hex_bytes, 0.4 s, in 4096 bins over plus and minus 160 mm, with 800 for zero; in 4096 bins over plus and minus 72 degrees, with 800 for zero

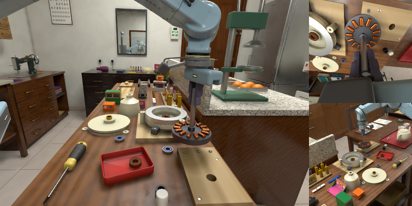R 113 128 444, -1 100 0, 41 0 -91, 14. Base. Camera 312, 1 31 95, 100 -2 0

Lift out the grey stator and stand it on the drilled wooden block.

7D19588968058027BAFE7800800800
